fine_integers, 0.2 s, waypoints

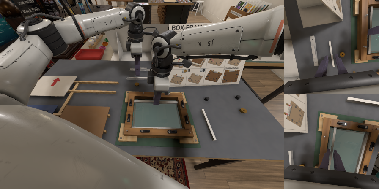R 429 103 32, 0 0 -100, -91 -41 0, 16. L 556 264 61, 0 -1 -100, -88 -47 1, 30. Base. Camera 139 34 423, 58 28 -77, 44 -90 0
42891,10262,3199,-26361,17081,-29,1603,55612,26401,6067,26867,-16136,30,2996,0,0,0

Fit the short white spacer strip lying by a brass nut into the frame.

42831,10237,4321,-26366,17083,-17,1603,55604,26400,6078,26868,-16137,33,2996,-1,-5,-2
